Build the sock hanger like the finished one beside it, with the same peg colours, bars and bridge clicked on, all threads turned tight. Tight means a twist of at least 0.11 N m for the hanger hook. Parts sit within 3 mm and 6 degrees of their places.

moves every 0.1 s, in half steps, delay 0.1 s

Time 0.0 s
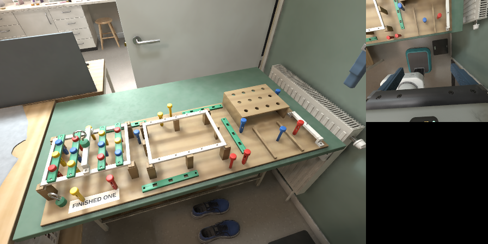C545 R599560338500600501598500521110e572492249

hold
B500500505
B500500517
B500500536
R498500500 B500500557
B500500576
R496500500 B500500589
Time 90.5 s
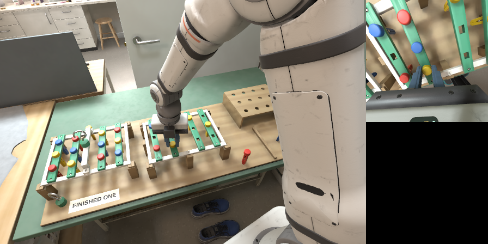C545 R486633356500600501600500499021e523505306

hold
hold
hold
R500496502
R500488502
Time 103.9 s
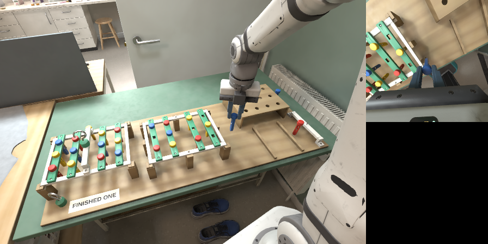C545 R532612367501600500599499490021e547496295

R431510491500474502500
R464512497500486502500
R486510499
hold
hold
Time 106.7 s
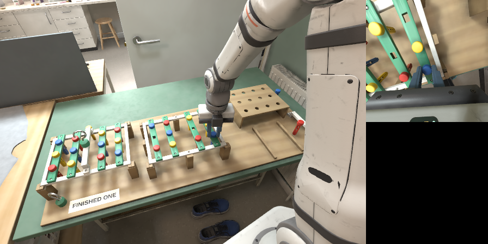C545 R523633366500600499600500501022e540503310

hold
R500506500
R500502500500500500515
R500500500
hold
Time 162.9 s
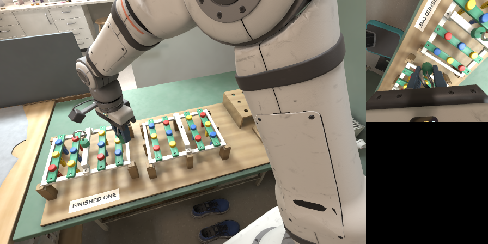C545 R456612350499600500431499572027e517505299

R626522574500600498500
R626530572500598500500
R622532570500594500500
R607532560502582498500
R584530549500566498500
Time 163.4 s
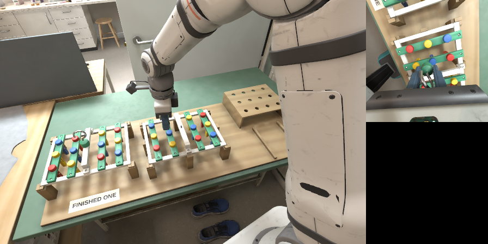C545 R486618368499600500505500600027e528503306

R553522532502542498500
R528514518500522498500
R510506505
R502502502500502500500
hold
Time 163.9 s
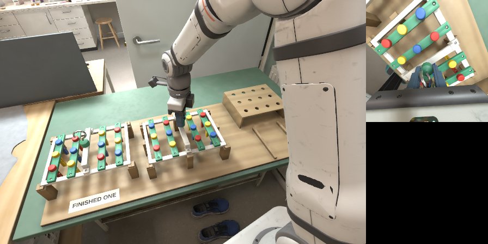C545 R494622372500600500526500597027e529504309

hold
hold
R500502500500502500500
R500504500500504500500
R500508500500504500500
R500510500
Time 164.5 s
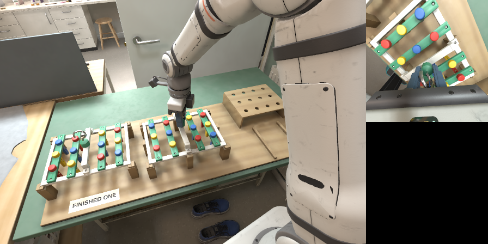C545 R494622372500600500527500596027e529505310

R500512500
R500512500
R500510500
hold
hold
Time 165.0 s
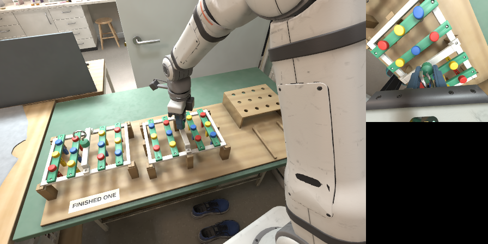C545 R494625372500600501528499596027e529505311

R500500500498524502500
R500502500500550502500
R500502500500580500500
R500502500498602500500
R500502498498614500500
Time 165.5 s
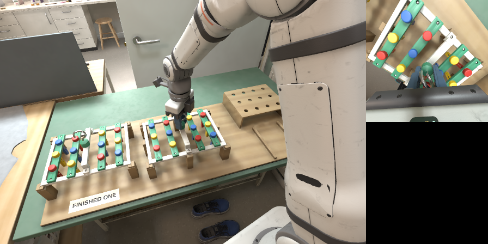C545 R494625372500600501563500578027e529506311

R500502498500618500500
R500502498500618500500
R500502500500618500500
R500502500500616500500
R498502500500616500500
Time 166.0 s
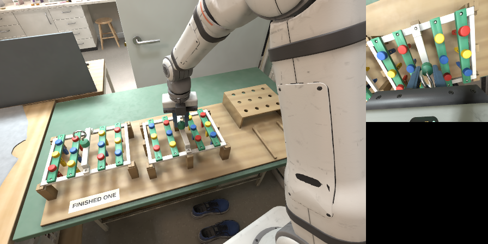C545 R493625372500600501599500487027e529506311

R498502500500618500500
R498502500500618500500
R498502500500618500500
R498502500500616500500
R500502500500618500500
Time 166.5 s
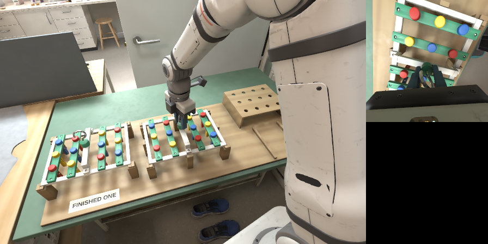C545 R493625372500600500541500409027e528506311

R500502500500618500500
R500502500500618500500
R500502502500614500500
R500502502500594500500
R500502500500570500500
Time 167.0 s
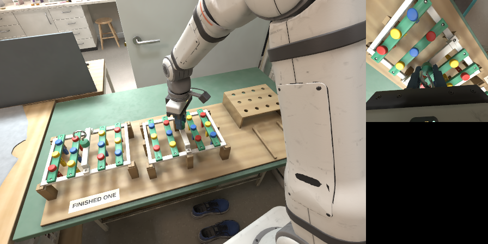C545 R493625373500600500446500416027e528506311

R500502500500538500500
hold
R500502500500502500500
hold
hold
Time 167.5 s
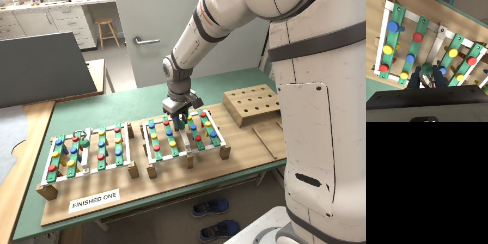C545 R493625373499600500427500431027e529506311

R500500500500500500523
R500500500500496500500
R500500500500476500500
R502498500500450500500
R500498500500418500500
R500500500500394500500
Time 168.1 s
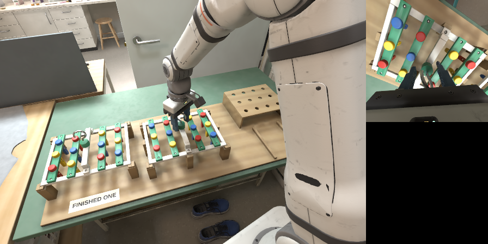C545 R493625373500600500445500417050e529506311

R500500500500380500500
R500500500500378500500
R500498498500378500500
R500500498500378500500
R500500500500378500500
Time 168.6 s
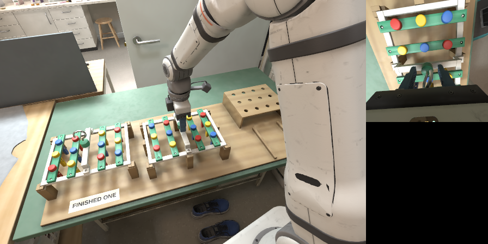C545 R493625372500600501543501410050e529506311

R500500500500378500500
R500500500500378500500
R500500500500378500500
R500500500500378500500
R500500500500378500500
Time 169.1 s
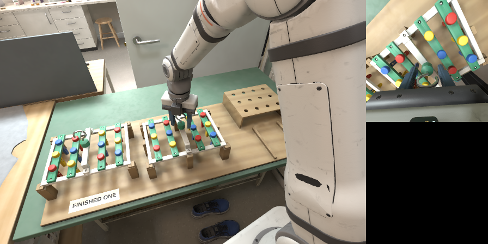C545 R493625373500600501600501493050e529506311

R502500500500378500500
R502498500500378500500
R500498500500378500500
R500500500500378500500
R500500500500378500500
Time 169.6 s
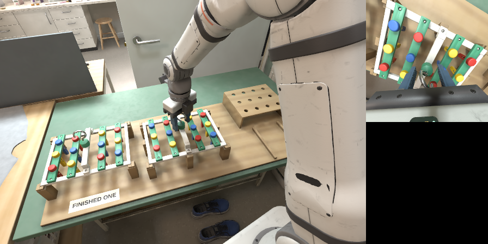C545 R493625373499600501555500584050e529506311

R500500500500380500500
R500500500500400500500
R500500498500426500471
R500500500500460500500
hold
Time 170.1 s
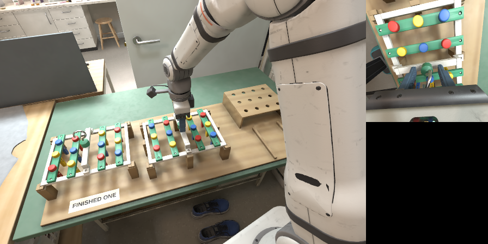C545 R493625373499600500474500596043e529506311

hold
hold
hold
R500500500500504500500
R500500500500524500500
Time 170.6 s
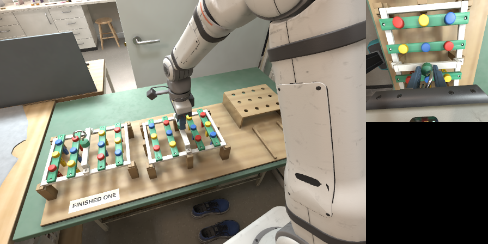C545 R493625373499600500472500596027e529506311

R500500500500550500500
R500500500500582500500
R500500500500606500500
R500500500500618500500
R500500500500622500500
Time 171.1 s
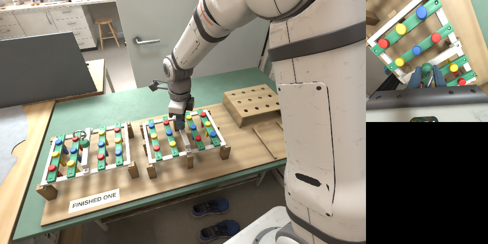C545 R493625373499600500542500591027e529506311

R500500500500622500500
R500500500500622500500
R500500500500622500500
R500500500500622500500
R500500500498622500500
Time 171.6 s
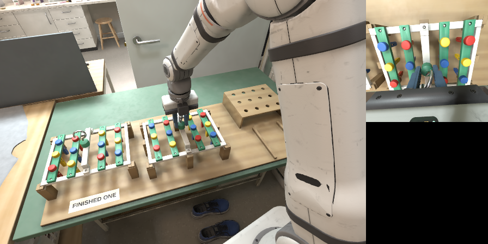C545 R493625373499600501600501508027e529506311

R500500500498622500500
R500500500500622500500
R500500500500622500500
R500500500500622500500
R500500500500622500500
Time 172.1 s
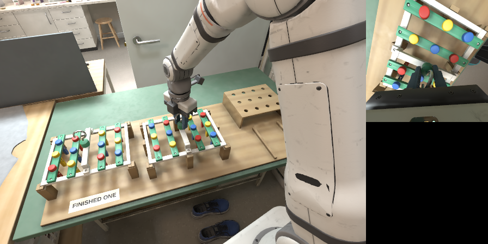C545 R493625373499600501555501417027e529506311

R500500500500622500500
R500500500500624500500
R500500500500624500500
R500500500500618500500
R500500500500598500500
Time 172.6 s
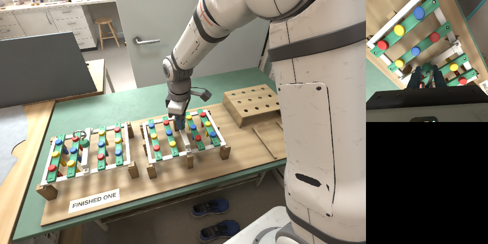C545 R493625373500600501455500411027e529506311

R500500500500572500500
R500500500500540500500
R500500500500516500500
hold
hold
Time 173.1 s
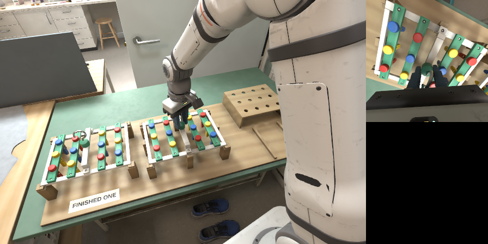C545 R493625373500600501428500431027e528506311

R500500500500500500523
R500500500500496500500
R500500500500478500500
R500500500500452500500
R500500500500420500500
R500500500500396500500
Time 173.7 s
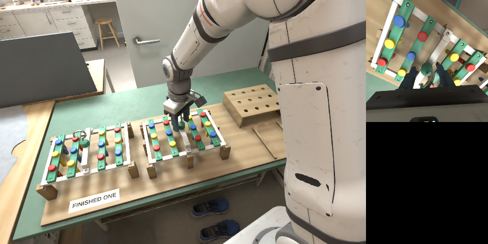C545 R493625373500600501452501412050e528506311

R500498500500384500500
R500498500500382500500
R500500500500380500500
R500500500500380500500
R500500500500380500500
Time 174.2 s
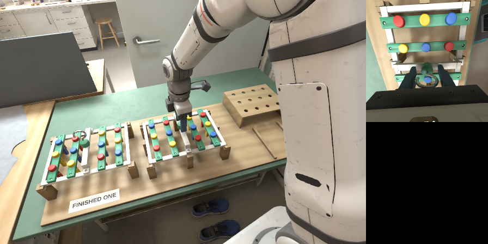C545 R493625373499600501550501413050e529506311

R500498498500382500500
R500500498500382500500
R500500500500382500500
R500500500500380500500
R502500500500380500500
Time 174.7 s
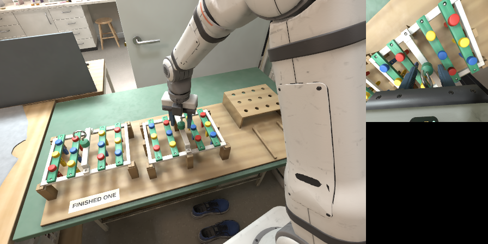C545 R493625373499600501600501498050e529506311

R500500500500380498500
R500500500500382498500
R500500500500382500500
R502498500500380500500
R502498500500380500500
